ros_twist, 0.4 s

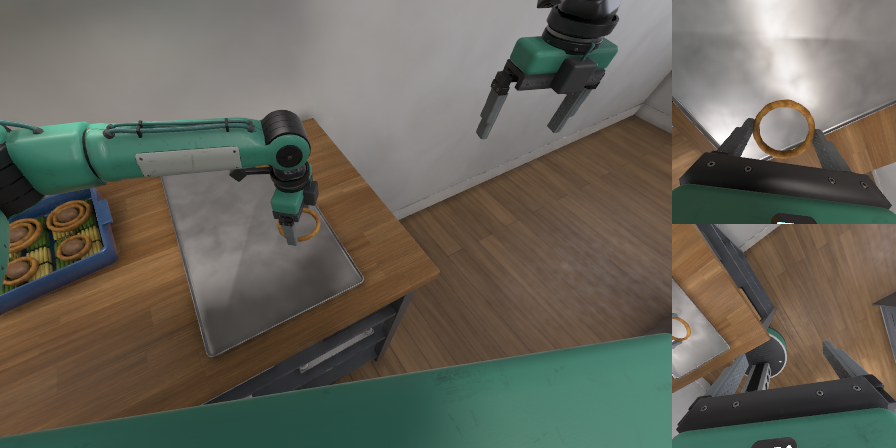R 489 -353 296, 0 0 -100, 0 -100 0, 110. L 525 12 72, 0 0 -100, 95 -33 0, 85. Base. Camera 129 -13 578, 60 -8 -80, -14 -99 0

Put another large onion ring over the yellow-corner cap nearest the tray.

right_twist: {linear: {x: 0.000, y: 0.001, z: 0.000}, angular: {x: 0.00, y: 0.00, z: 0.00}}
right_gripper: {position: 0.110}
left_twist: {linear: {x: 0.014, y: 0.208, z: 0.053}, angular: {x: 0.00, y: -0.01, z: 0.00}}
left_gripper: {position: 0.083}
cmd_vel: {linear: {x: 0.000, y: 0.000}, angular: {z: 0.000}}
